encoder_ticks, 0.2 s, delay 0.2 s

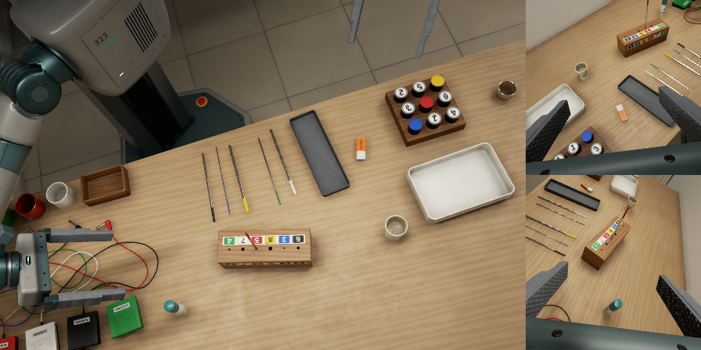R joints 19 67 26 119 -73 91 -33, 490 -414 274, 51 60 -62, 85 -46 25, 128. L joints 78 51 -42 88 -71 89 -32, 666 268 311, 22 -71 -67, -95 -30 1, 128. Torso joints 603. Camera 952 -306 1185, -33 21 -92, 78 61 -14
2263,2805,2341,3403,1216,3080,1671,128,2941,2627,1567,3048,1242,3060,1685,128,603

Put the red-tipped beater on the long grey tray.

2263,2805,2341,3403,1216,3080,1671,128,2945,2581,1519,3202,1148,2990,1889,125,603
